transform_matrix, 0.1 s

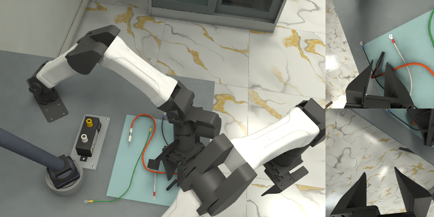R 398 -296 115, -10 3 -99, -2 100 4, 75. L 252 -162 23, -16 -42 -89, -24 89 -37, 34. Camera -7 -440 927, 33 45 -83, 85 -53 4
right matrix: -0.995 -0.019 -0.097 0.398 -0.022 0.999 0.033 -0.296 0.096 0.035 -0.995 0.115; gripper: 0.075
left matrix: -0.956 -0.245 -0.162 0.252 -0.158 0.895 -0.418 -0.162 0.247 -0.374 -0.894 0.023; gripper: 0.034

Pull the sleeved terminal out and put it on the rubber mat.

left matrix: -0.954 -0.247 -0.170 0.251 -0.160 0.900 -0.406 -0.160 0.253 -0.360 -0.898 0.031
